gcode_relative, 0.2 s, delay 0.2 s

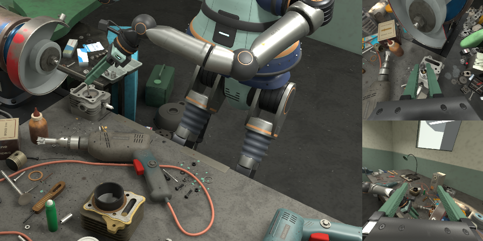R 362 -330 462, 77 64 -7, 64 -77 7, 80. L 492 -237 128, 41 -53 -74, -81 -58 -4, 18. Camera 1422 634 957, -68 -41 -61, -55 83 6

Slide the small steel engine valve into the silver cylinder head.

T2 G91 G1 X0.4 Y-0.4 Z-5.1 A0.0 B0.0 C0.0 S9.4
